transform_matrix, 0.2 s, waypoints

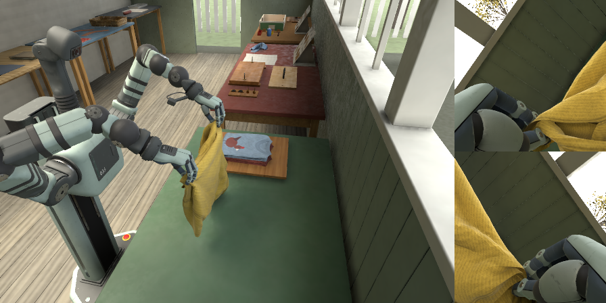R 525 -170 1116, 26 4 -96, 95 17 26, 1, tips 12 34 105, 17 48 106, 3 46 107, -10 38 103. L 536 97 1134, 26 -4 -96, -95 18 -26, 0, tips 14 -32 105, 18 -45 106, 3 -42 106, -10 -39 102. Base. Camera 765 -716 1610, -19 80 -58, 98 22 -2
right matrix: -0.180 0.948 0.261 0.525 0.984 0.175 0.044 -0.170 -0.004 0.265 -0.964 1.116; gripper: 0.001; thumb: 0.012 0.034 0.105; index: 0.017 0.048 0.106; middle: 0.003 0.046 0.107; ring: -0.010 0.038 0.103
left matrix: -0.180 -0.948 0.262 0.536 -0.984 0.177 -0.035 0.097 -0.013 -0.264 -0.964 1.134; gripper: 0.000; thumb: 0.014 -0.032 0.105; index: 0.018 -0.045 0.106; middle: 0.003 -0.042 0.106; ring: -0.010 -0.039 0.102
base: 0.000 0.000 0.000

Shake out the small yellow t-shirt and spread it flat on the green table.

right matrix: -0.179 0.948 0.262 0.525 0.984 0.174 0.044 -0.169 -0.003 0.265 -0.964 1.121; gripper: 0.000; thumb: 0.018 0.074 0.081; index: 0.016 0.025 0.094; middle: 0.004 0.030 0.098
left matrix: -0.180 -0.948 0.262 0.537 -0.984 0.177 -0.035 0.097 -0.013 -0.264 -0.964 1.138; thumb: 0.018 -0.069 0.082; index: 0.015 -0.021 0.093; middle: 0.005 -0.029 0.099
